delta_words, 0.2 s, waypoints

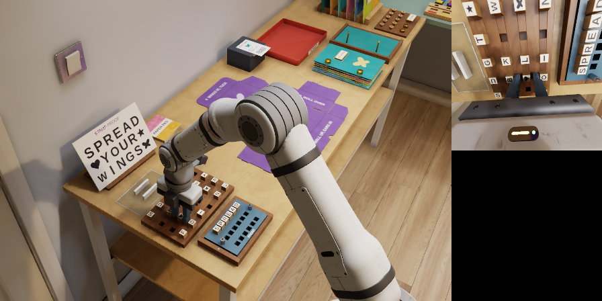R -99 955 775, -1 100 0, 84 1 -54, 27. Base. Camera 993, 1 68 73, 100 -2 0

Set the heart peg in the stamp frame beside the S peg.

R down 5 away 1 cw 1 close 27 B500500500
